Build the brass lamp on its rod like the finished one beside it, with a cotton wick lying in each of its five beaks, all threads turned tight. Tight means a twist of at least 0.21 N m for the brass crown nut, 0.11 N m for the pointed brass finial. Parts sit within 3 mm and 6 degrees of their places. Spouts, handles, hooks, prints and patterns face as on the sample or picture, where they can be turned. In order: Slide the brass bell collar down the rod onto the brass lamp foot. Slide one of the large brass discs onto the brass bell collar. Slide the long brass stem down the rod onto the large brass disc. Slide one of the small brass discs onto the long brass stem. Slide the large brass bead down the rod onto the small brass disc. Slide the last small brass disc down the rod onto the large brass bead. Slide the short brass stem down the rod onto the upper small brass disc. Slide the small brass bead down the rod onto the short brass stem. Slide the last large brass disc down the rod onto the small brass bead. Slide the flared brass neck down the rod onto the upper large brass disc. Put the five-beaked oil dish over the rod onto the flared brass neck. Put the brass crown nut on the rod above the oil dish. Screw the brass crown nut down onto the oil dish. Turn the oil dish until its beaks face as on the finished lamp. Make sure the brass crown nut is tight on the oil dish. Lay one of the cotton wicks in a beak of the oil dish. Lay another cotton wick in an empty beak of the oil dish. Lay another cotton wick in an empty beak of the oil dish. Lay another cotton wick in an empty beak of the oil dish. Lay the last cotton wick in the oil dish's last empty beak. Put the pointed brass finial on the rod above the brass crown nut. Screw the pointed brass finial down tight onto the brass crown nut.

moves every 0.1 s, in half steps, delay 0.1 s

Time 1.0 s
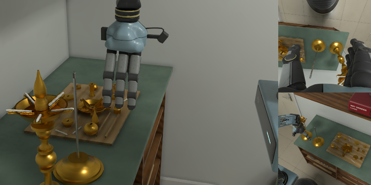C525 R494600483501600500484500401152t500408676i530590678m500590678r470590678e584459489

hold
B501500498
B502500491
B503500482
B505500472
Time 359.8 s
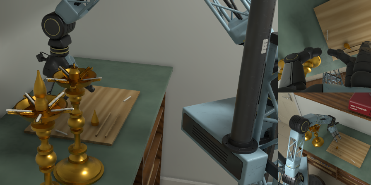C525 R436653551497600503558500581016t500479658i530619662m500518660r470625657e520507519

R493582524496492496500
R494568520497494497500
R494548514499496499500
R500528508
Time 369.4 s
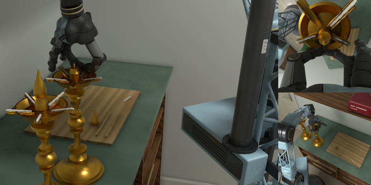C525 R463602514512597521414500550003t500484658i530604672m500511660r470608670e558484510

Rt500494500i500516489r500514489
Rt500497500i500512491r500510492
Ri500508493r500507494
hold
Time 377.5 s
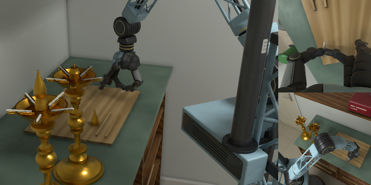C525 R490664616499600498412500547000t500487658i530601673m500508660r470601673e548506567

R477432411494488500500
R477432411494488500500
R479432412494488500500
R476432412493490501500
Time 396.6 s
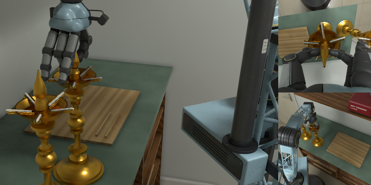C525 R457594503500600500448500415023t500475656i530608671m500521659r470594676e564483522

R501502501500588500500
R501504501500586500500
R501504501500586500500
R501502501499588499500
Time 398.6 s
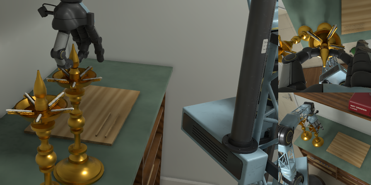C525 R457594503500600500550500587023t500476657i530608671m500522659r470594676e564482511

R501502499500576500500
R501502499500560500500
R501502499500542500500
R501502499500524500500
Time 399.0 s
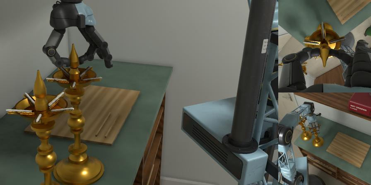C525 R457595503500600500587500550023t500476657i530608671m500522659r470594676e564482510

hold
hold
Rt500511496m500479489
R501504499500498500500t500505498m500490496
R501504499500496500500t500499500m500499500
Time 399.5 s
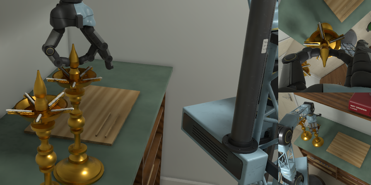C525 R457595503500600500589500546023t500476657i530608671m500522659r470594676e564482509

R501504499500494500500m500500501
R501504499500486500500m500501500
R501502499500474500500t500499500
R501500501500456500500t500498500i500501499m500501499r500502499
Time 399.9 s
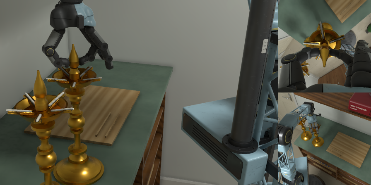C525 R457595503500600500585500553027t500474657i530608671m500524660r470594676e564482510

R501500501500438500500t500494500i500504497m500505500r500507497
R500500500500424500500t500493501i500511492m500507500r500515492
R500500500500418500500i500511492m500505500r500522487
R500500500500416500500t500498500i500508494r500519488
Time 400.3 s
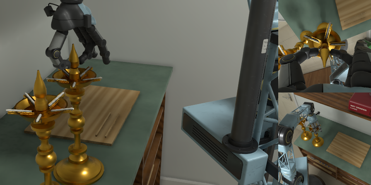C525 R457595503500600500551500586037t500468657i530611668m500529660r470604671e564482511

R501500501500416500500i500510492r500515489
R501498499500416500500t500501500r500509493
R500498500500416500500i500507494
R500500500500416500500
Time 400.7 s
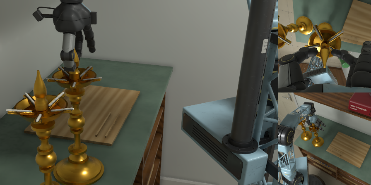C525 R457595503500600500490500600039t500467657i530622659m500530660r470622659e564482513

R501500501500416500500i500502498r500501499
R501500501500416500500
R500500500500416500500
R500500500500416500500
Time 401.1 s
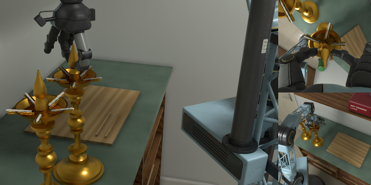C525 R457595503500600500434500575039t500468658i530624657m500530660r470624657e564482515

R500500500501416501500
R503498500501416501500
R501498499500414500500
R500500500500416500500
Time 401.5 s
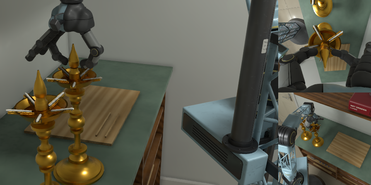C525 R457595503500600500402500522039t500468658i530625657m500530660r470624657e564483517

R500502500500416500500
R501500501500416500500
R501500501500416500500
R500500500500414500500
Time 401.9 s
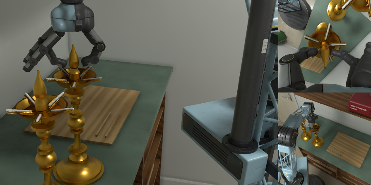C525 R457595503500600500408500460039t500468658i530625657m500530660r470624657e564483519

R500500500501412499500
R500500500500412500500
R500500500500414500500
R501498501501414501500
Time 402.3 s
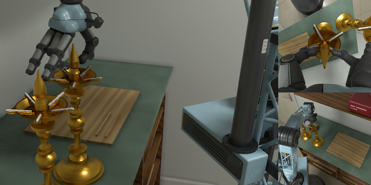C525 R457595503500600500445500417039t500468658i530625657m500530660r470624657e563483522

R500498500501412501500
R500500500500412500500
R501502501500412500500
R501500501500412500500
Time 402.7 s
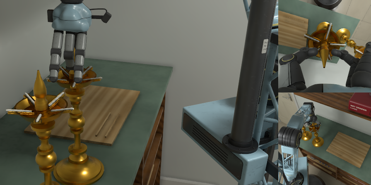C525 R457595503500600500514500401039t500468658i530625657m500530660r470624657e563484526

R500498500501412501500
R500500500500418500500
R500502500500428500500
R500500500500444500500
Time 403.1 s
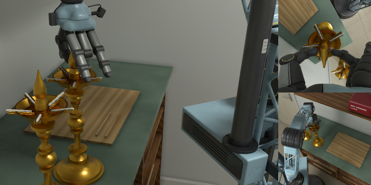C525 R457595503500600500565500424039t500468658i530625657m500530660r470624657e562485530

R501498499500462500500
R500500500500480500500
hold
hold
